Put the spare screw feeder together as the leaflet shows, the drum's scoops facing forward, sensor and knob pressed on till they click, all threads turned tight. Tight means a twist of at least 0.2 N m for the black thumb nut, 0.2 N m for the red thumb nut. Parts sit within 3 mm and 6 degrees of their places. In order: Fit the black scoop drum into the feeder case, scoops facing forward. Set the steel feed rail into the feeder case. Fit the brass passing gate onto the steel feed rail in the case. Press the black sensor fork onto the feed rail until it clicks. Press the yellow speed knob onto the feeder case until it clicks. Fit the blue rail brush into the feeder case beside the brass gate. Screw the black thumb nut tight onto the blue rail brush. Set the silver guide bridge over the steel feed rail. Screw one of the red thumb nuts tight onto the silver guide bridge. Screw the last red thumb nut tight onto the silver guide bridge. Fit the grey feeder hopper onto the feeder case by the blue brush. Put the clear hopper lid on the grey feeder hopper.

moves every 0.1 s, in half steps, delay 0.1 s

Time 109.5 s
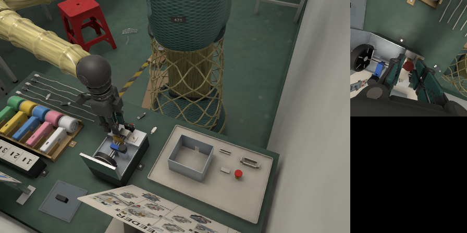C553 R445670374499600499529502596030e350596453

R502500503500490500500
R504500502500452500500e516524473
R503500501500416500500
R501500502500400500500
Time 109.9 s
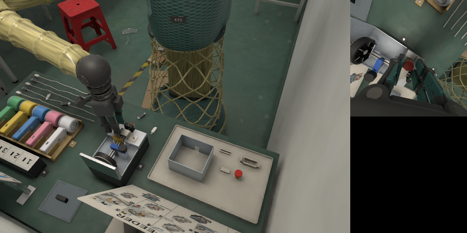C553 R445670374500600499497502600030e350597454

R501500502501396502500e516524473
R502500503501396502500
R504502502501398502500
R503500501500398500500e519522471
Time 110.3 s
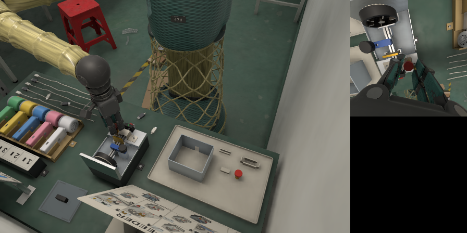C553 R445670374500600499428501569030e350598453

R501500502500396500500
R501500502500396500500
R502500503501396502500e518520472
R504500502501396502500
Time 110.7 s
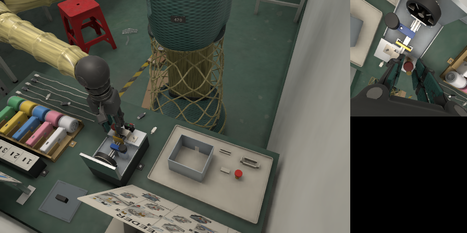C553 R445670374501600500400501499030e350599453

R502502503500398500500e519526471
R501500502500398500500
R501500502498396501500
R503500501498396501500e519522471
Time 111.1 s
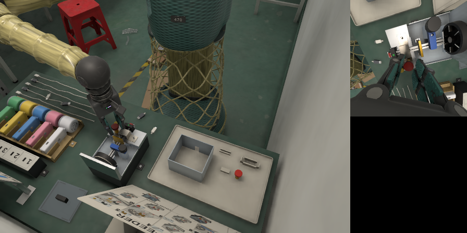C553 R445670374500600500429500429030e350600453

R502500503501398502500
R502502503500398500500
R501500502500396500500e519520474
R501500502500396500500
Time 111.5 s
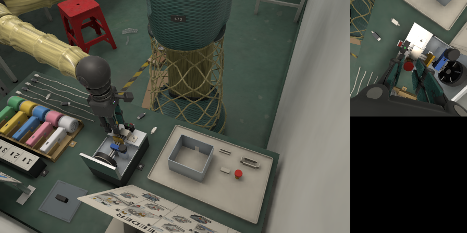C553 R445670374500600500498500400030e350602453

R503500501500398500500
R503500501500398500500e517518475
R502500503501396502500
R502500503499396503500e519524471
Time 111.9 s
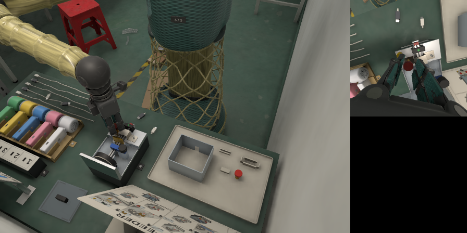C553 R445670374500600500568500427030e350603453

R501498502498396501500
R501502502500396500500
R502502503500398500500e519518474
R504500502500398500500
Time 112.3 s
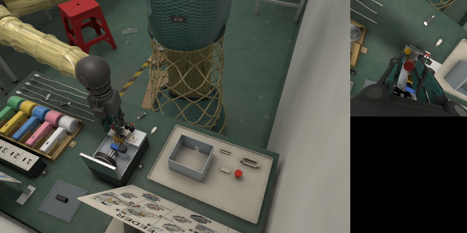C553 R445670374500600500600500496030e349603453

R501500502501396502500e517518475
R501498502501396502500
R502500503500410500482
R503500501500448500500e515518476
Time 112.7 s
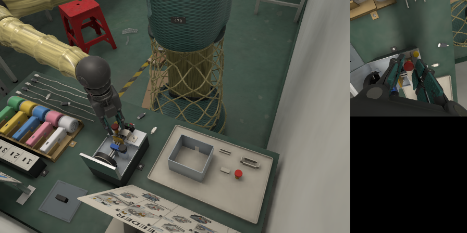C553 R445670374500600500577500564028e349604453

hold
hold
R501500502500514500500
R501500502500552500500
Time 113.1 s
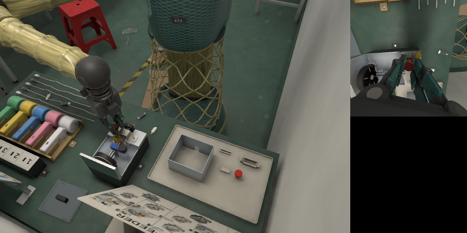C553 R445670374500600500574500567022e349604453

R501500502500586500500e517510475
R503500501500600500500
R503500501500604500500e517512475
R503500501500604500500
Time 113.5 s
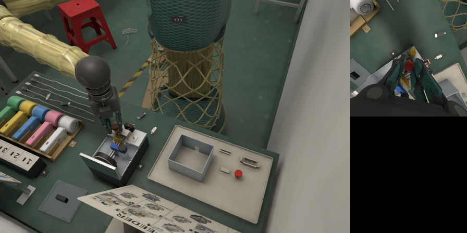C553 R445670374500600500600500504022e350603453

R501500502500604500500e517514475
R501500502500604500500
R501500502500604500500e517512475
R501500502500602500500
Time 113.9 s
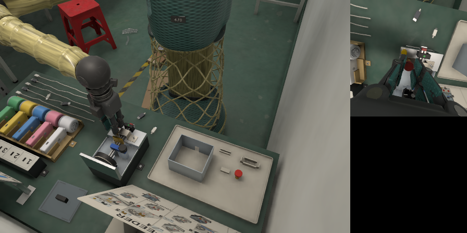C553 R445670374500600500574500432022e350603453

R503500501500602500500e517512475
R503500501500604500500
R501500502498604501500e517512475
R501500502498602501500
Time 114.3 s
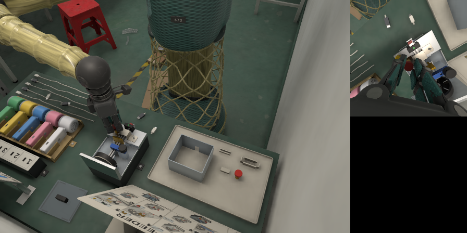C553 R445670374500600500506500400022e350602453

R501500502500604500500
R501500502499604498500e520514472
R501500502500604500500
R501500502500604500500
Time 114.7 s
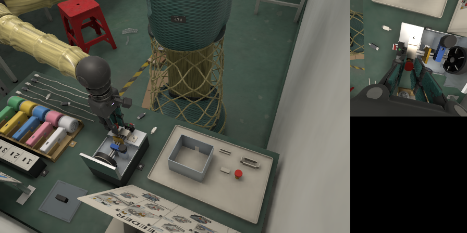C553 R445670374500600500435500424022e350601453

R503500501498604501500e517510475
R503500501498602501500
R501500502498602501500
R501500502498604501500e517512475
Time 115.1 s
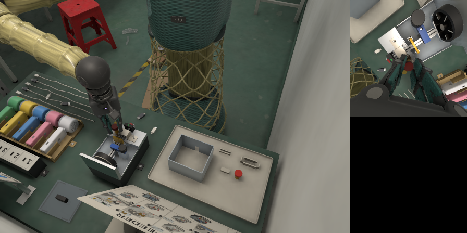C553 R445670374500600500400500491022e350600453

R501500502498604501500
R501500502498604501500
R501500502498604501500e519508474
R503500501498604501500
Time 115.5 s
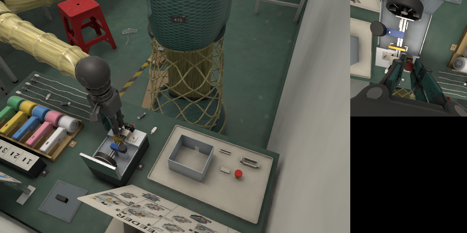C553 R445670374500600500423500564022e350599453

R503500501500602500500
R503500501500602500500e517508475
R501500502498604501500
R501500502498604501500e519514471
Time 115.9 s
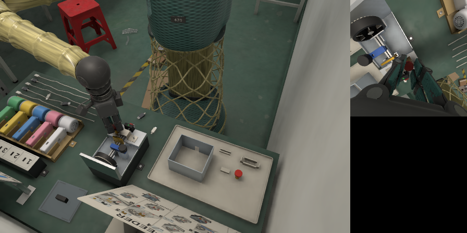C553 R445670374500600500489500599022e350597453

R503500501500588500500
R503500501500548500500
hold
hold
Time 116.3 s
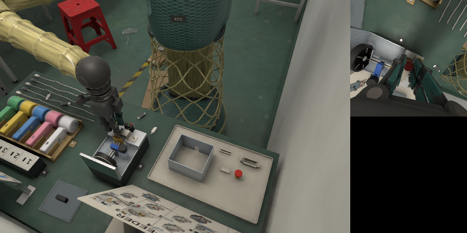C553 R445670374500600500529500596022e350597453

R501500502500500500510
R501500502500500500507
hold
hold
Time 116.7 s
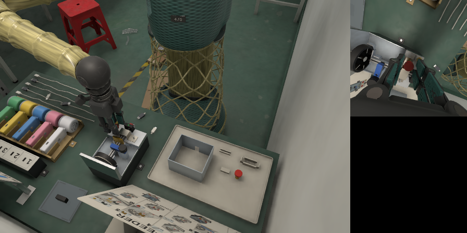C553 R445670374500600500529500596029e350597453

R504500502500496500500
R504500502500464500500
R502500503500424500500
R502500503500402500500e515522476
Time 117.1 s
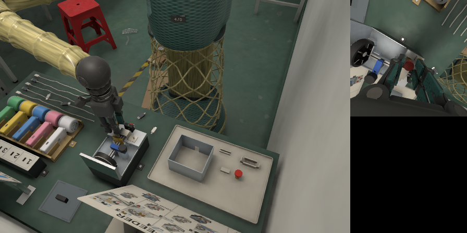C553 R445670374500600500502500600029e350597453

R501500502500398500500
R501502502500398500500e518526472
R501500502498398501500
R502500503498396501500
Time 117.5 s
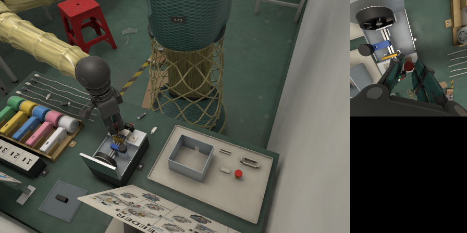C553 R445670374500600500432500573029e350599453

R504498502500396500500e519522471
R503500501500396500500
R501502502500398500500
R499500503501398502500e519524471
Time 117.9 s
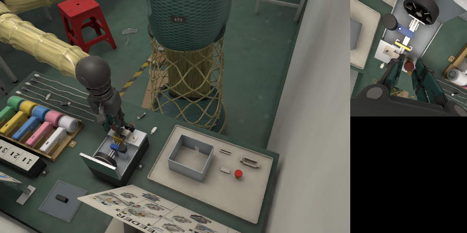C553 R445670374500600500400500505029e350599453

R502500503501396502500
R504502502500396500500
R503500501500398500500e515518476
R501498502500398500500
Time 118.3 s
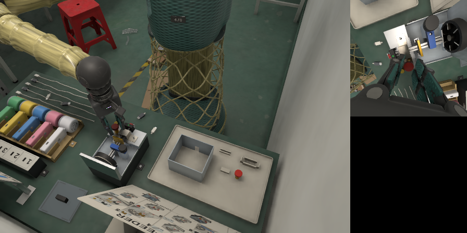C553 R445670374500600500425500434029e350601453

R501500502500396500500
R501500502500396500500e518524472
R502500503500398500500
R502502503500398500500
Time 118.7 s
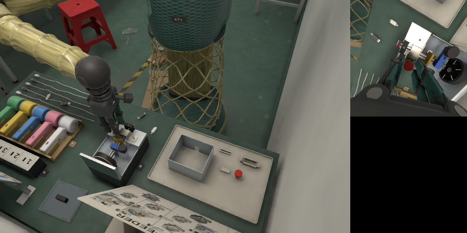C553 R445670374500600500492500400029e349602453

R501502502498396501500e520520472
R503500501498396501500
R501500502501398502500
R501498502501398502500e519520471
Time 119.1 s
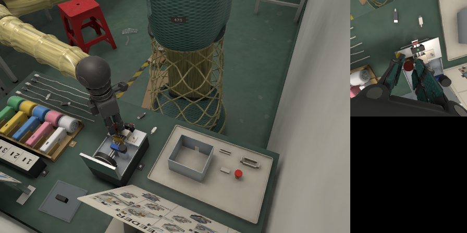C553 R445670374500600500564500423029e350602453

R504500502500396500500
R502502503500396500500
R501500502500398500500e520516472
R501498502500398500500
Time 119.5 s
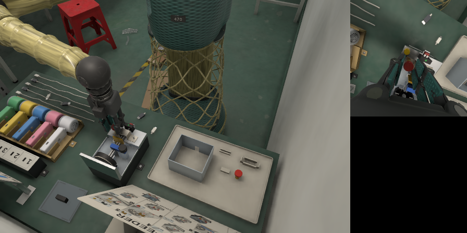C553 R445670374500600500599500490029e349603453

R502500503500396500500e517522475
R502500503498396501500
R501502502499402503483e521522470
R503500501501436502500
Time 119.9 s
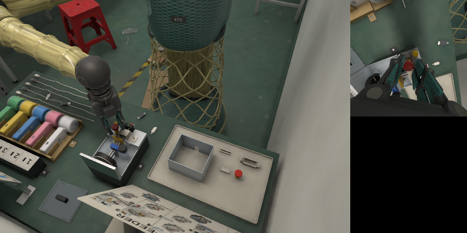C553 R445670374500600500579500561023e349604453

R503500501500476500500
hold
R501500502500504500500
R503500501500538500500
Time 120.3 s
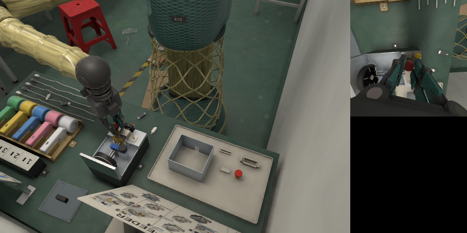C553 R445670374500600500572500569021e349605453

R503500501500580500500
R503500501500600500500e519512474
R503500501499604498500
R501500502499604498500
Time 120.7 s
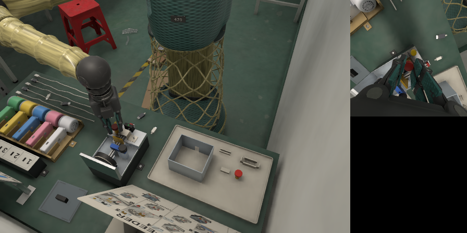C553 R445670375500600500600500509021e350604453

R501500502500604500500e519510474
R503500501500604500500
R503500501499604498500e519516474
R503500501499602498500
